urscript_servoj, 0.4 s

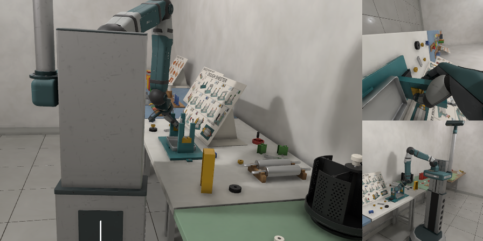R joints 29 62 122 -56 -54, 486 -259 932, 13 -63 -77, 98 19 1, 18, tips 16 30 124, 22 63 125, 4 63 125. Torso joints 849. Base. Camera -1081 -144 1389, 96 -8 -26, -7 -100 6
servoj([0.5094, 1.0861, 2.1214, -0.9850, -0.9367])
rq_move(207)
set_thumb([0.016, 0.030, 0.124])
set_index([0.022, 0.063, 0.125])
set_middle([0.004, 0.063, 0.125])
set_torso([0.849])
set_base([0.000, 0.000, 0.0000])

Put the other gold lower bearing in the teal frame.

servoj([0.5094, 1.0913, 2.1173, -0.9863, -0.9368])
rq_move(243)
set_thumb([0.016, 0.031, 0.123])
set_index([0.022, 0.062, 0.125])
set_base([0.000, 0.000, 0.0005])
